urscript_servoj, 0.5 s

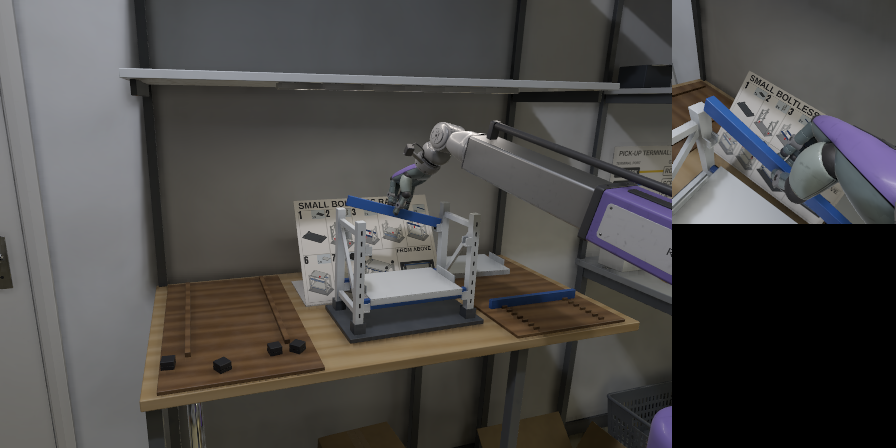R joints -22 103 288 12 -65 8, 831 379 275, -9 27 -96, 95 30 -1, 7, tips 15 37 122, 21 59 122, 4 58 123, -12 56 119, -28 56 107. Torso joints 693. Base. Camera -348 678 544, 96 -12 -25, -12 -99 1
servoj([-0.3762, 1.7958, 0.288, 0.2084, -1.1310, 0.1452])
rq_move(236)
set_thumb([0.015, 0.037, 0.122])
set_index([0.021, 0.059, 0.122])
set_middle([0.004, 0.058, 0.123])
set_ring([-0.012, 0.056, 0.119])
set_little([-0.028, 0.056, 0.107])
set_torso([0.693])
set_base([0.000, 0.000, 0.0000])

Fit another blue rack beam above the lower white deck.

servoj([-0.3995, 1.7828, 0.290, 0.1182, -1.1382, 0.1513])
rq_move(255)
set_thumb([0.016, 0.057, 0.113])
set_index([0.021, 0.047, 0.118])
set_middle([0.005, 0.053, 0.120])
set_ring([-0.013, 0.052, 0.118])
